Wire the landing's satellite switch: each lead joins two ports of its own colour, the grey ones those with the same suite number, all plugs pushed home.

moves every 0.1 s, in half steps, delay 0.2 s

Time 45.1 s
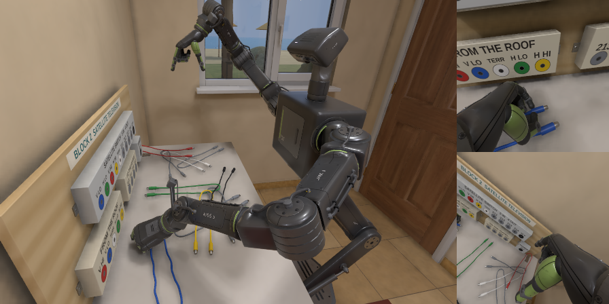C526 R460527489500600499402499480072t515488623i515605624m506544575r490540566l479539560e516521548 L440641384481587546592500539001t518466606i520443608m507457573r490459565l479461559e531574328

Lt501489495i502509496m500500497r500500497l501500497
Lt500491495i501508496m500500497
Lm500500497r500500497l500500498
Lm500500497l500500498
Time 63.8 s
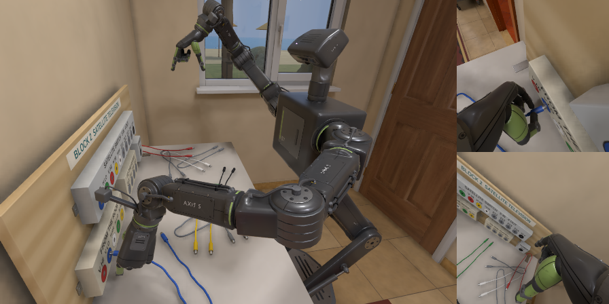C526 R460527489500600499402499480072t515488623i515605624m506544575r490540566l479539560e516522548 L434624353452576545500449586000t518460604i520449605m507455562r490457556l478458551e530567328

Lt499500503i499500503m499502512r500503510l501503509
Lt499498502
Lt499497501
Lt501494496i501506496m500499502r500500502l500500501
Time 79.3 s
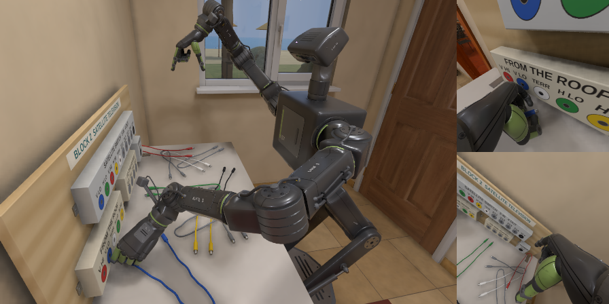C526 R461526489499600499402499480072t515488623i515605624m506544575r490540566l479539560e516521548 L431635364455586523546501589009t517471606i518437608m506456574r490460566l479461560e524572334

L484530497t500495500i500505500
L484520499
Li500499500
L496496501t500497500
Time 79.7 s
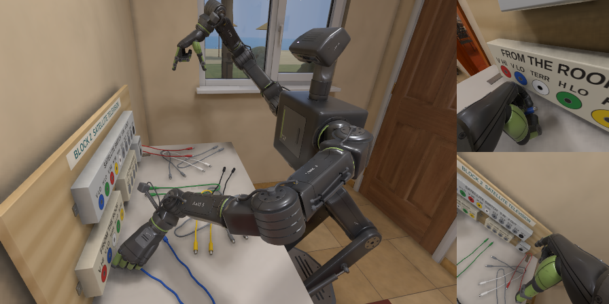C526 R461526489499600499402499480072t515488623i515605624m506544575r490540566l479539560e516521548 L429641364454586522546501589006t517469607i518440608m506456573r490460565l479461560e523575335

hold
Lt500498500
Lt500497500
Lt500502499i500500501
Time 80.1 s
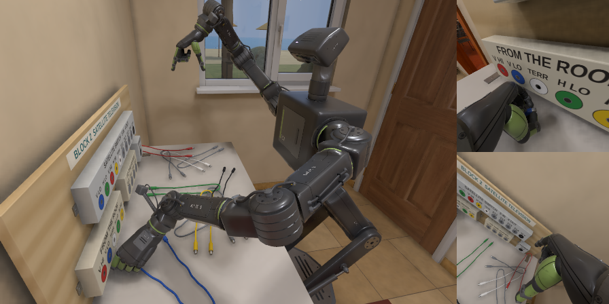C526 R461526489499600499402499480072t515488623i515605624m506544575r490540566l479539560e516521548 L429641364455586523546500589002t517465607i518440607m506456573r490460565l479461560e523575335

Lt501495496i501506497m499500500r500500499l500500499
Lt502488492i503512493m500500497r500500497l500500497
L495494503t502483490i503516490
L499484516498508498500m500500497r500500497
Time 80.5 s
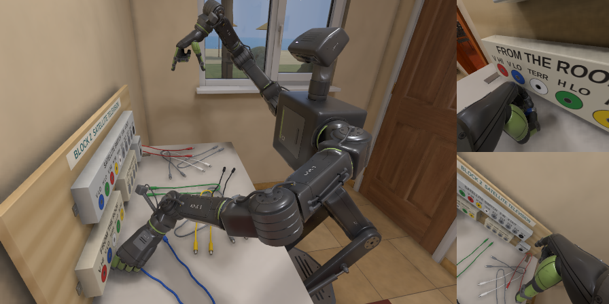C526 R461526489499600499402499480072t515488623i515605624m506544575r490540566l479539560e516521548 L429641363455586523546500589000t518464605i518442607m506456572r490460565l479461559e523575335

L503472533498514498500t501484492i502516490m500500497r500500497l501500498
L510468551500518500500m500500497l501500498e494478501
L515474564498522500500m500500497r499500497l500500498
L522484572498524500500m500500497r499500497l500500498
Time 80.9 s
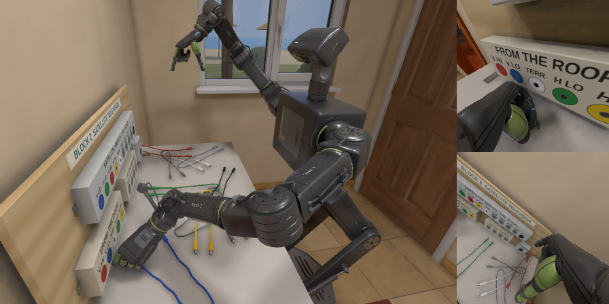C526 R460527488500600499402499480072t515488623i515605624m506544575r490540566l479539560e516522548 L430640368457586526550499587000t518462605i519443607m506456568r491460561l479461556e523573335

L526492573500522500500t502487492i502514490m500500497l500500498
L526496571500520500500t501491495i501510493m500500497r500499497l500499498e489500512
L526498571500522500500t500495498i500507496l500499498e487494514
L524498570500522500500m500499498l500499498
